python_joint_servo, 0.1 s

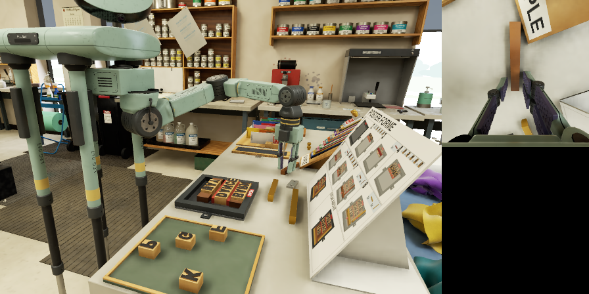R joints -63 106 90 98 74 88 -103, 730 118 24, 0 0 -100, 93 -36 0, 29. Torso joints 619. Base. Camera 787 -818 365, -29 91 -29, 95 31 2
arm.servo_j([-1.103, 1.852, 1.564, 1.707, 1.292, 1.540, -1.801])
arm.gripper.move(0.029)
torso.move(0.619)
base.move(0.000, 0.000, 0.000)

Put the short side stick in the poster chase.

arm.gripper.move(0.011)
